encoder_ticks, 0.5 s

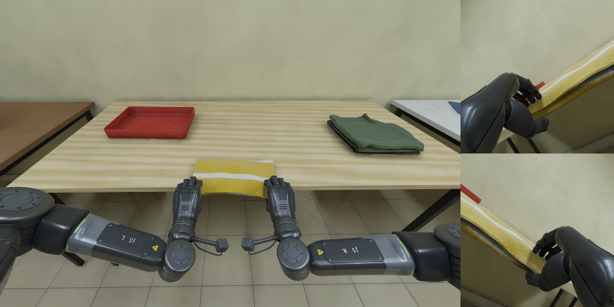R joints 76 42 -106 120 -34 -85 108, 551 -128 2, 79 0 -61, 61 0 79, 37, tips 15 22 124, 21 73 125, 4 74 125, -13 72 122, -27 75 109. L joints 89 33 -122 119 -25 -95 117, 548 105 2, 79 0 -61, -61 0 -79, 37, tips 15 -22 124, 21 -74 125, 4 -75 125, -13 -72 122, -27 -75 110. Torso joints 177. Base. Head 0 29. Camera 172 0 469, 78 0 -62, 0 -100 0
2917,2523,837,3409,1666,1076,3271,37,15,22,124,21,73,125,4,74,125,-13,72,122,-27,75,109,3064,2419,662,3399,1758,967,3381,37,15,-22,124,21,-74,125,4,-75,125,-13,-72,122,-27,-75,110,177,0,0,2048,2047,2374

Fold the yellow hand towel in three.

2921,2523,842,3409,1664,1076,3268,20,16,36,122,21,62,125,4,67,124,-13,63,122,-28,66,109,3069,2422,666,3397,1754,970,3378,24,15,-27,124,21,-64,125,4,-65,125,-13,-65,122,-27,-67,110,177,0,0,2048,2047,2373
